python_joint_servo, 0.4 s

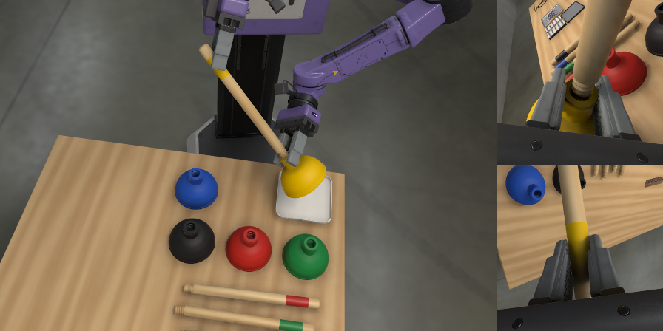R joints 149 38 69 118 65 109 -56, 455 -146 369, 57 -24 -79, 82 11 56, 21. L joints 116 26 51 120 -11 69 54, 566 1 180, 89 -35 -28, -44 -55 -71, 31. Torso joints 706. Camera 1111 -182 990, -55 10 -83, 9 99 6
right.servo_j([2.608, 0.667, 1.203, 2.065, 1.136, 1.906, -0.985])
right.gripper.move(0.021)
left.servo_j([2.019, 0.446, 0.892, 2.103, -0.200, 1.202, 0.945])
left.gripper.move(0.031)
torso.move(0.706)

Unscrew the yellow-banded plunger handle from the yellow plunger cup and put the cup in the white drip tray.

right.servo_j([2.648, 0.750, 1.177, 2.269, 0.963, 1.762, -0.999])
right.gripper.move(0.000)
left.servo_j([2.122, 0.520, 0.872, 2.074, 0.145, 0.758, 0.830])
left.gripper.move(0.000)
